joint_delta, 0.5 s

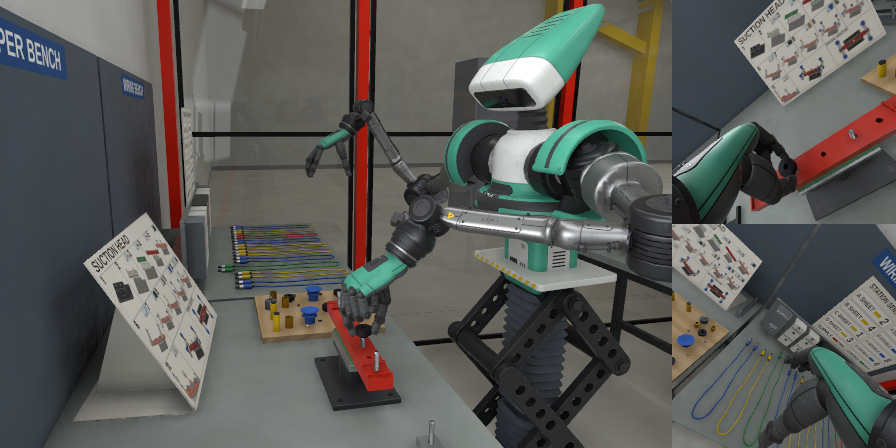R joints 13 58 40 114 67 -108 2, 376 -480 305, 0 -1 -100, 100 0 0, 96, tips 15 -12 123, 21 106 124, 4 106 125, -13 107 122, -28 104 102. L joints 63 72 -69 125 46 -67 60, 467 233 115, 1 0 -100, -100 -1 -1, 13, tips 15 -27 124, 16 -64 126, 6 -45 63, -10 -42 56, -22 -41 51. Torso joints 311. Base. Camera 687 1006 463, -21 -96 -20, -98 22 1

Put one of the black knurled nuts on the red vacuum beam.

Rt500500500 L491498496498488507505487t501490498i501511497m500501501r500500500l500500500 B500500500
